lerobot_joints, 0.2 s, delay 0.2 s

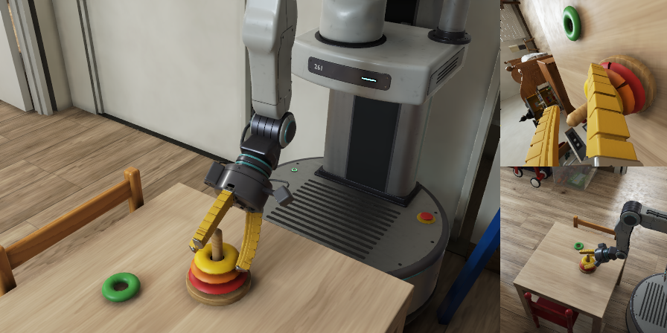R joints -5 78 108 -61 90, 599 49 526, 81 7 -58, -58 -5 -81, 81. Torso joints 303. Camera 1059 462 1067, -69 -50 -52, -59 81 0
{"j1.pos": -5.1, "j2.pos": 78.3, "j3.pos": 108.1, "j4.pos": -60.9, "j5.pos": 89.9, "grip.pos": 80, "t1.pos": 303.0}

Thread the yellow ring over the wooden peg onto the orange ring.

{"j1.pos": -5.1, "j2.pos": 78.4, "j3.pos": 108.0, "j4.pos": -60.8, "j5.pos": 90.1, "grip.pos": 98, "t1.pos": 302.9}
